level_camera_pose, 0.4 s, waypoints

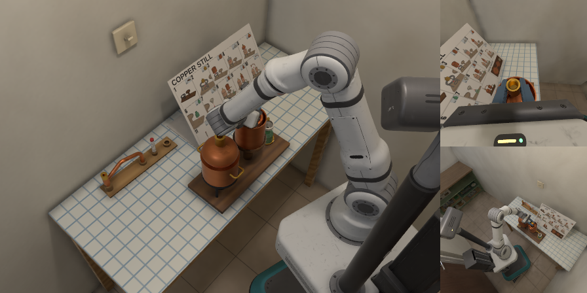R 101 986 887, 43 57 70, 85 0 -52, 25. Base. Camera 1258, 0 80 60, 100 0 0
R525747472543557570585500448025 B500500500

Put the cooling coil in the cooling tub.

R525752472543557570585500448019
